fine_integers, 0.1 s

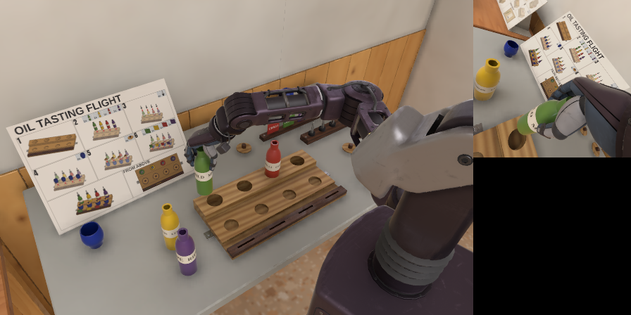R 541 -140 178, 1 0 -100, 94 34 1, 37, tips 13 14 104, 18 63 105, 3 64 106, -11 56 102, -23 58 92. Base. Camera 46 278 766, 50 -56 -66, -74 -67 0
54121,-13999,17763,18036,25682,82,3732,1278,1355,10449,1770,6333,10540,279,6361,10617,-1077,5609,10169,-2334,5824,9165,0,0,0

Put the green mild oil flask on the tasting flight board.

52580,-15920,14808,18066,25720,-5,2218,1278,2755,10249,1700,5630,10446,385,5568,10418,-1067,5570,10129,-2326,5810,9163,-7,6,3
